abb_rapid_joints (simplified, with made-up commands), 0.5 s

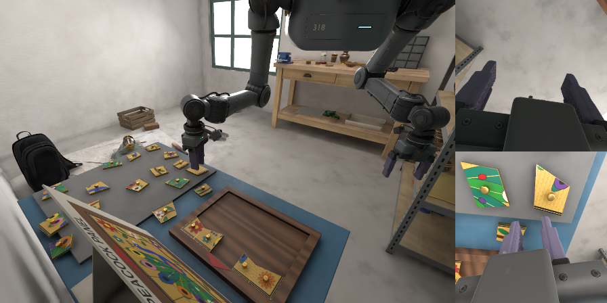R joints -15 -2 28 113 35 -101 42, 269 -446 75, 0 1 -100, -97 23 0, 29. L joints -40 -4 3 127 15 -87 -20, 200 276 52, 0 0 -100, 0 -100 0, 94. Torso joints 489. Base. Camera 901 -246 496, -86 -12 -49, -14 99 0
T_ROB_R: MoveAbsJ [-15.2,-1.5,27.6,113.1,34.6,-100.7,42.1], v10, fine, tool0;
T_ROB_R: g_MoveTo 28.7;
T_ROB_L: MoveAbsJ [-40.0,-3.9,3.3,126.9,15.1,-86.7,-20.2], v10, fine, tool0;
T_ROB_L: g_MoveTo 94.0;
Set_torso [489.2];
Set_base [0.0,0.0,0.0];

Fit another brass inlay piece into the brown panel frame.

T_ROB_R: MoveAbsJ [-17.3,-4.9,33.4,114.7,37.1,-99.5,40.9], v100, fine, tool0;
T_ROB_L: MoveAbsJ [-39.9,-3.9,3.3,126.9,15.1,-86.7,-20.1], v10, fine, tool0;
Set_base [0.0,-0.2,0.0];
